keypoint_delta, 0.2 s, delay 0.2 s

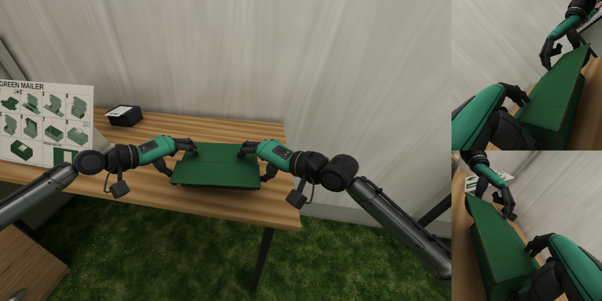R 76 331 377, -33 83 45, -62 -55 56, 73, tips 15 4 124, 24 92 125, 6 91 125, -9 41 66, -21 39 60. L -124 330 390, 40 82 40, -68 57 -47, 72, tips 15 -4 125, 24 -91 125, 6 -90 126, -10 -40 66, -21 -39 59. Base. Head 0 21. Camera 1202, 0 59 81, 100 0 0

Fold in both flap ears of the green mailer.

R505504500498498503504503498t500499501i500498500m501500500r500500500l500500500 L494504500503498502497504498t500499500i500500500m499500500r500500500l500500500 B500500500 E501501
